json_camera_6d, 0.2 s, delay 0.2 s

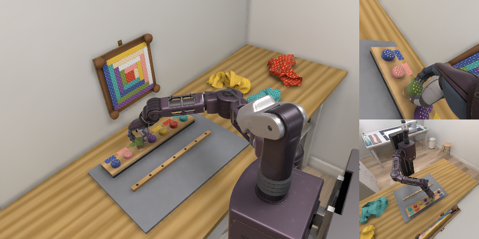R -165 83 1191, 8 76 64, -91 -20 36, 30, tips 12 18 104, 21 60 105, 5 61 105, -9 35 47, -18 35 43. Base. Camera 881, -9 -77 -63
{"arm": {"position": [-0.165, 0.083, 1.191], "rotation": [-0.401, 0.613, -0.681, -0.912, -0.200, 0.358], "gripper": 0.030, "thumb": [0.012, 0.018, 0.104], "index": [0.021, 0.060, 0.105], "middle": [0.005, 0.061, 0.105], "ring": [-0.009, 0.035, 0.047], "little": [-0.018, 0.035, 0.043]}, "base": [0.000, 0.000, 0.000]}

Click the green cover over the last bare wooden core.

{"arm": {"position": [-0.164, 0.103, 1.207], "rotation": [-0.401, 0.613, -0.681, -0.912, -0.199, 0.358], "gripper": 0.015, "thumb": [0.014, 0.041, 0.098], "index": [0.018, 0.047, 0.102], "middle": [0.004, 0.049, 0.101], "ring": [-0.009, 0.035, 0.047], "little": [-0.018, 0.035, 0.042]}, "base": [0.000, 0.000, 0.000]}
